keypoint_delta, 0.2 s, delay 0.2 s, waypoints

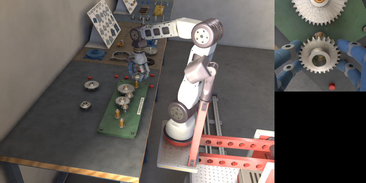R 29 739 1276, 0 100 0, -72 1 69, 51, tips 19 -35 146, 18 32 146, -18 32 146, -18 -35 146. Base. Camera 826, 2 55 83, 100 -3 0

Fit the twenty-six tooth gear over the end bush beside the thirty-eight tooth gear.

R493521493489500511510499490t500529491i500458482m500458482r500543483 B500500500
